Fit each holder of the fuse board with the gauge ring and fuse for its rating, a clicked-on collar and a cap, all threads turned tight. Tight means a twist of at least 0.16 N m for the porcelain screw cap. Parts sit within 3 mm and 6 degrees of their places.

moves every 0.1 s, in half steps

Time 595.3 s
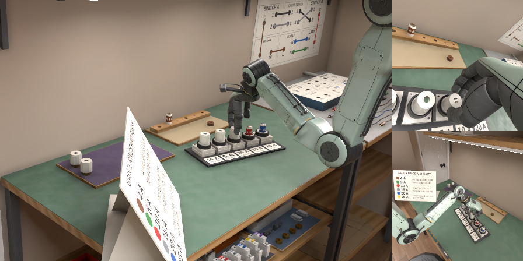C523 R545661647500600500492500600031t519531649i531581650m509580650r487549580e607635558

Rt500501500i500496500m500494500
R500500500500502500500t500499500i500496500m500494500
R500500500500506500500i500496500m499499499
R500500500500514500500i500495500
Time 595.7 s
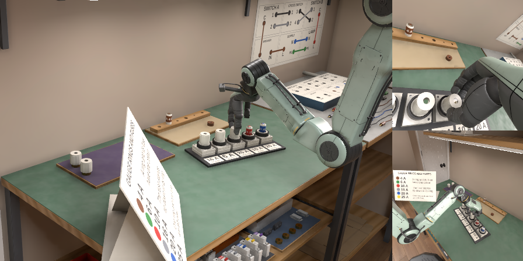C523 R545661647500600501496499600029t519529649i531577650m508577650r487549580e606635558

R499502498500526500500t501511498i499497499m499493498r500500499
R499502498500544500500t502520496i499494498m500489497r500500496
R500500500499560498500t503518496
R500500500499568498500t504519495i499492498m500489496r500500496
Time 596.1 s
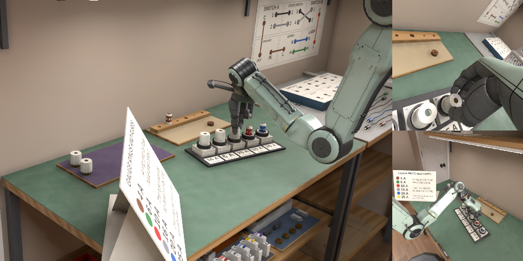C523 R545661647500600500533500594025t515533648i531576650m509577650r487549576e601634562

R500500500500566500500t506521494i498491497m499487495r500500497
R500500500500540500500t509523493i498490497m499485494r500500497
R502500499499514498500t513526492i498490496m498484493r500500497
Ri498491497r500501497
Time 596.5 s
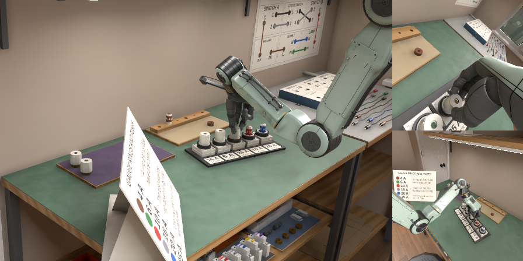C523 R545661647500600501554500584022t511534647i531574649m508577651r487549572e594632566

Rt516525493m498483493r500501497
Rt512519495i498493498m500487495r500500498
Rt504506499i499497499m500496498r500499501
Rt499500500i500500499m501500500
Rt500499500i500501500m500501500
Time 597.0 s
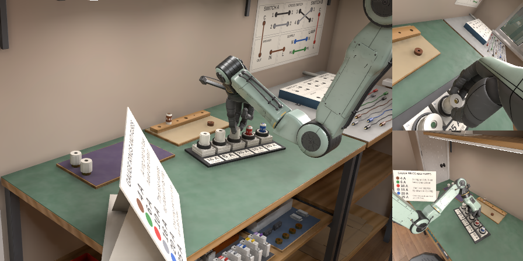C523 R545661647500600500554500584024t510533647i532575649m508578651r487549571e594632566

Rr500500501
Rt501499500i500501500m500501500
Rt501497500i499502500m500503500
Rt503493500i499507500m500508499r500500502
Rt506495500i499508500m500506499r500500505
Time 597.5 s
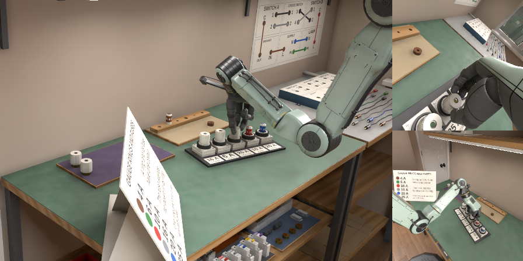C523 R545661647500600500555500584033t512529648i531579649m509582651r487549573e594632566

Rt506498501r500500506
Rt505501501i500502501m499500500
Rt503501501r500500503
R500496500m500499500
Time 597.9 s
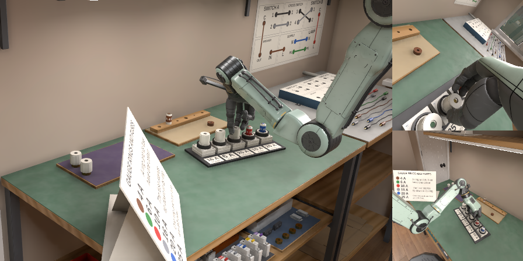C523 R545661647500600500555500584039t518527649i531585650m508586650r487549579e594632566

R500482500t501500500
R500468500
R496468498500498500500
R487478492500492500500
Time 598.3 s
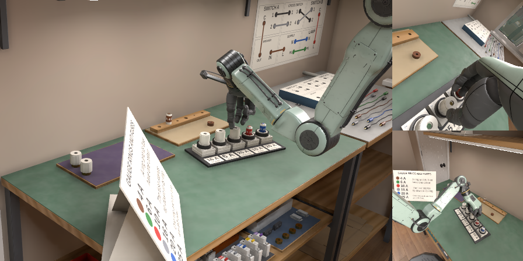C523 R545655647500600500554500584038t519527649i531585650m508585650r487549580e593631567

R463482477500478500500
R440484462500462500500
R420488449500450500500
R410494445500442500500
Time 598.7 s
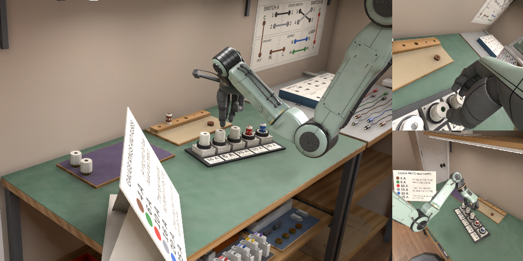C523 R533652639500600501530499595038t519527649i531585650m508585650r487549580e591631564

R407498444498440501500
R407498444498442501500
R409500443498442501500
R409500443500440503500
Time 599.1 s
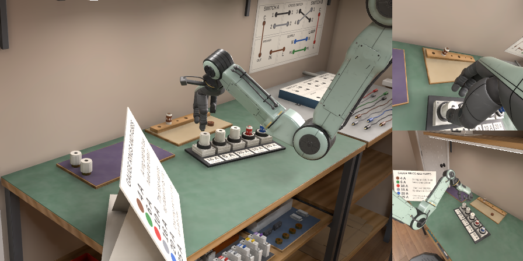C523 R512651626501600500485500599038t519527649i531585650m508585650r487549580e589631561

R407500444500440503500
R406500443498442501500
R407500444498442501500
R407500444500440503500
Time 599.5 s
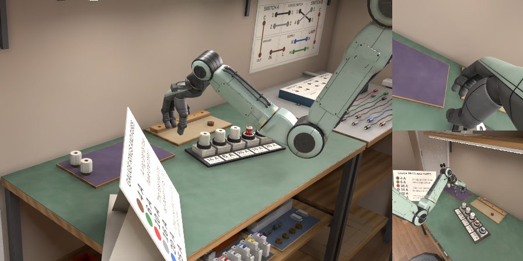C523 R491651614501600501443500582038t519527649i531585650m508585650r487549580e584630561

R407500444498440504500
R407500444497442502500
R407500444498442501500
R407500444500440503500
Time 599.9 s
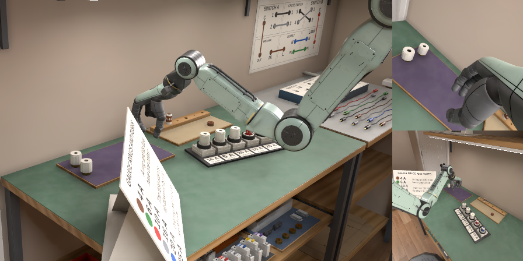C523 R471652601501600501413501549038t519527649i531585650m508585650r487549580e574625563

R407498444498440504500
R407498444497442502500
R408500446498442501500
R412500448500444503500
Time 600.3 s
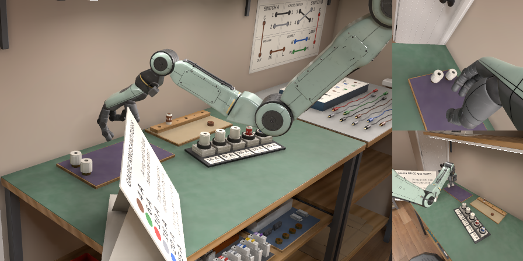C523 R450652588501600501400501505038t519527649i531585650m508585650r487549580e559616566

R425500456498454504500
R438502463497462502500
R445506469498464501500
R455512476500472503500
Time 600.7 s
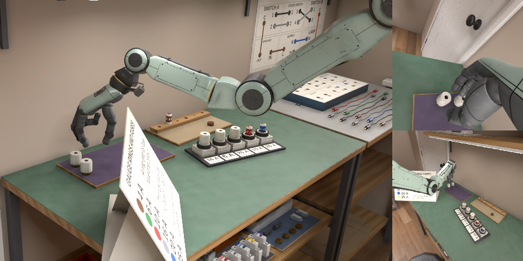C523 R435652579501600500404501473038t519527649i531585650m508585650r487549580e545603568

R469522481500482503500
R483520490498490501500
hold
hold
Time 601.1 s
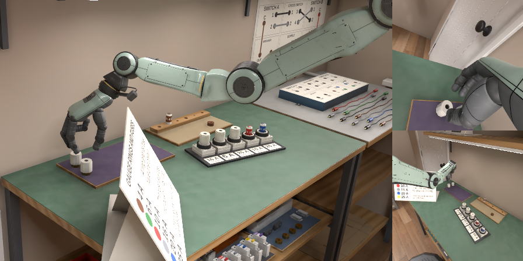C523 R431656577500600500407500464038t519527649i531585650m508585650r487549580e540597569

hold
R500518503
R500534503
R500544503
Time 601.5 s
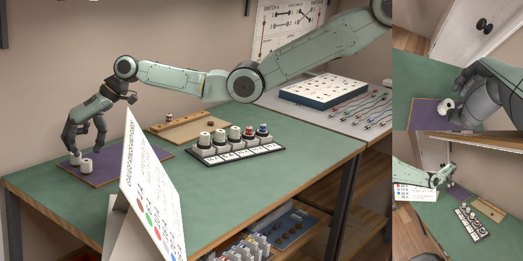C523 R431659577500600500407500464038t519527649i531585650m508585650r487549580e540597569

R501548502
R501538502
R500522500
R500510500
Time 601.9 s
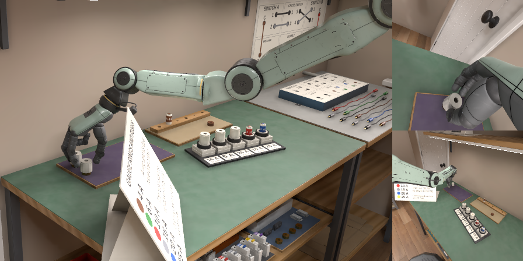C523 R431668577500600500407500464038t519527649i531585650m508585650r487549580e539595570

hold
hold
hold
Rt500503500i500495500m500496500
Rt500505500i500494500m500495500
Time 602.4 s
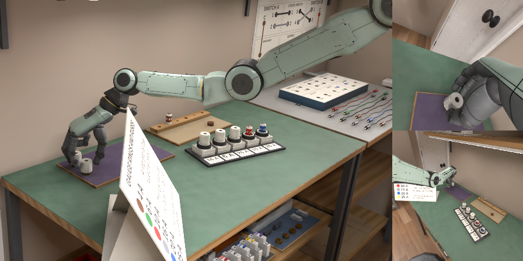C523 R431668577500600500407500464038t519527649i531585650m508585650r487549580e539596570

Ri500494500m500495500
Rt500504500i500494500m500495500
Rt500504500i500494500m500495500
Rt500499500i499499500m500494500
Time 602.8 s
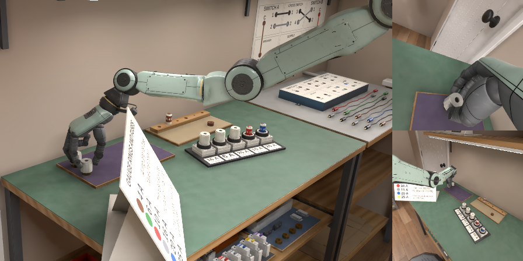C523 R431668577500600500407500464027t519531649i531577651m508578650r487549580e539596570

Rt501507498i499496498m500497498r500500499
Rt502515496i499493497m499495497r500500496
Rt502522494i499491497m499494496
Rm499493497r500500496
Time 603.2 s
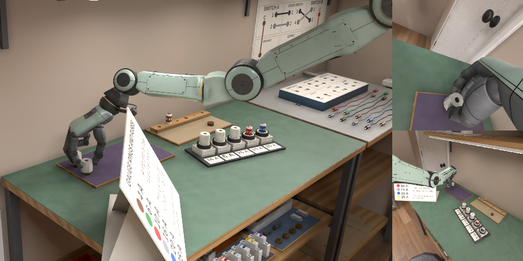C523 R431668577500600500407500464025t519533648i531576650m508577649r487549576e539596570

Ri498490497r500500497
Rt502518495m500492497r500500497
Rr500500497
Rr500501497
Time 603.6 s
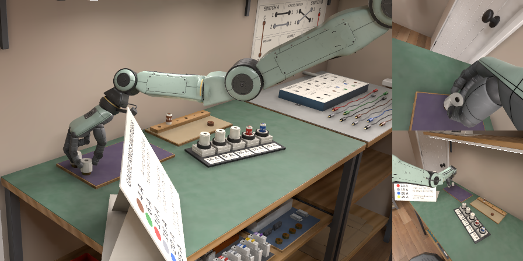C523 R431668577500600500407500464024t519533648i531576650m508577649r487549572e539596570

R500494500
R500486500r500501497
R501474502
R504456502
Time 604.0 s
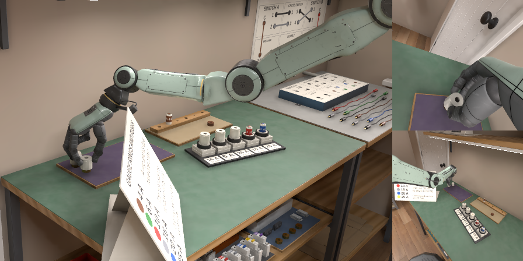C523 R431665577500600500407500464024t519533648i531576650m508577649r487550569e540596569

R514444509t501519495r500501498
R531440519
R542440526
R558450535500502500500
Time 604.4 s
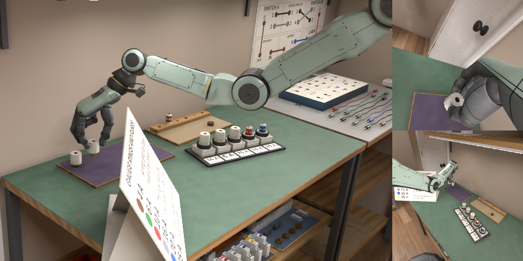C523 R437652581499600500407499464024t519533648i531576650m508577649r487551567e545603570

R576462546499504498500
R585476552
R588486555500502497500
R590496555500504497500
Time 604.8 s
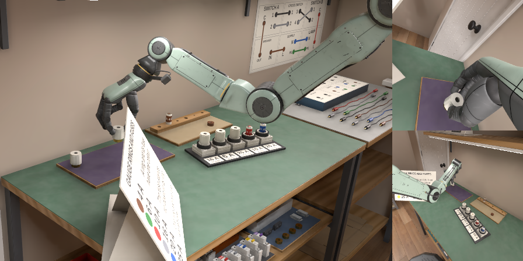C523 R454646592499600500406499467024t519533648i531576650m508577649r487551567e558613573

R590502555499504498500
R590502555499504498500
R590502555
R590502555500502497500
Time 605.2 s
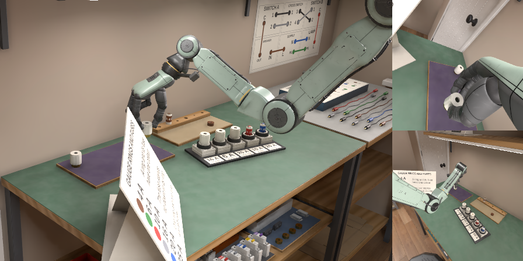C523 R474646604498600500405498470024t519533648i531576650m508577649r487551567e571620576

R590502555500504497500
R589502556
R589502556499504498500
R591500557
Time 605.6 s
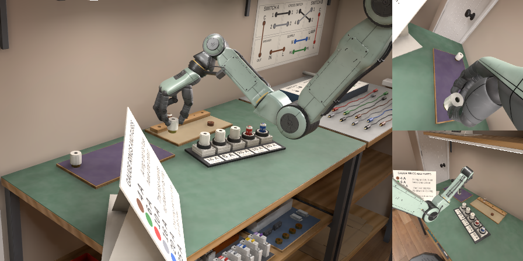C523 R494646616499600500404499473024t519533648i531576650m508577649r487551567e582625578

R590500555500502497500
R590502555500504497500
R590502555
R589502556499504498500
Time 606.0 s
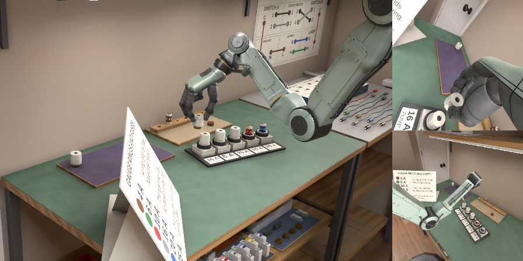C523 R514646628499600500403499475024t519533648i531576650m508577649r487551567e591627580

R589502556
R590500555500502497500
R590500555500504497500
R589500556
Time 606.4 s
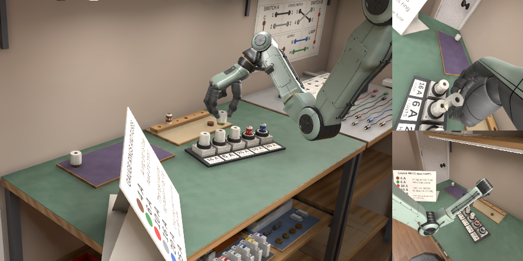C523 R534646641499600500403499478024t519533648i531576650m508577649r487551567e598627584

R589500556499504498500
R588504555
R582508551502504499500
R560516538
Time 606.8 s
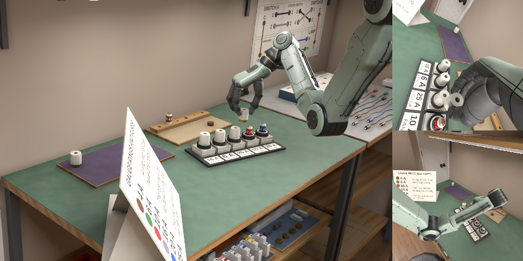C523 R554647653499600500402499480024t519533648i531576650m508577649r487551567e605626589

R534520522
R514514509
hold
hold
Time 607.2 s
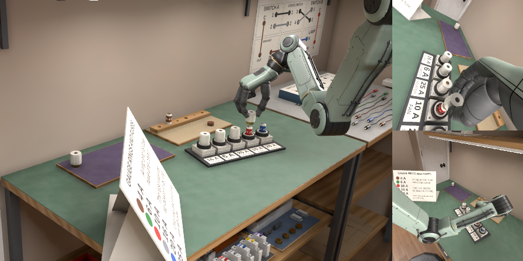C523 R558650656499600500402499481024t519533648i531576650m508577649r487551567e607626590

hold
R502514499
R500528497499498498500
R500536497499496498500
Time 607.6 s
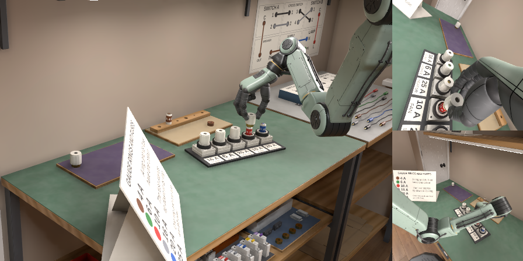C523 R559653655500600500402500480024t519533648i531576650m508577649r487551567e607627589

R499540498500494500500
R500532500
R502520499
R500508500
